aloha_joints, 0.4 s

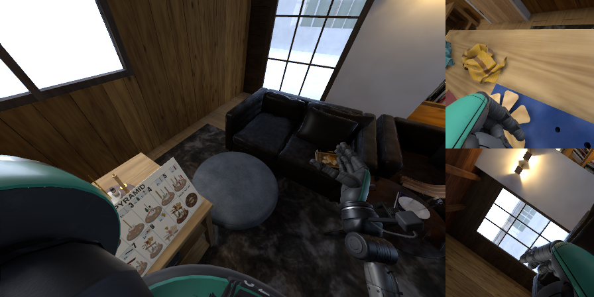R joints -18 11 -5 126 24 -6 76, 469 -138 464, 64 76 16, 75 -65 10, 96, tips 15 -12 123, 21 106 124, 4 106 125, -13 107 122, -28 104 102. L joints -47 29 65 71 25 -73 74, -116 744 163, 3 -16 -99, 71 -69 13, 12, tips 15 -28 124, 15 -66 125, 6 -44 74, -10 -41 66, -22 -39 60. Torso joints 436. Base. Head 22 43. Camera 80 32 766, 68 27 -68, 37 -93 0
[-0.825, 0.513, 1.132, 1.240, 0.443, -1.275, 1.288, 0.13, 0.015, -0.028, 0.124, 0.015, -0.066, 0.125, 0.006, -0.044, 0.074, -0.010, -0.041, 0.066, -0.022, -0.039, 0.060, -0.312, 0.187, -0.088, 2.194, 0.426, -0.102, 1.325, 1.00, 0.015, -0.012, 0.123, 0.021, 0.106, 0.124, 0.004, 0.106, 0.125, -0.013, 0.107, 0.122, -0.028, 0.104, 0.102, 0.436, 0.000, 0.000, 0.000, 0.384, 0.749]

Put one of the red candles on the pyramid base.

[-0.823, 0.516, 1.136, 1.218, 0.449, -1.262, 1.279, 0.13, 0.015, -0.027, 0.125, 0.015, -0.066, 0.125, 0.006, -0.044, 0.074, -0.010, -0.041, 0.066, -0.021, -0.039, 0.059, -0.328, 0.183, -0.090, 2.212, 0.420, -0.100, 1.320, 1.00, 0.015, -0.012, 0.123, 0.021, 0.106, 0.124, 0.004, 0.106, 0.125, -0.013, 0.107, 0.122, -0.028, 0.104, 0.102, 0.436, 0.041, -0.017, -0.092, 0.384, 0.749]
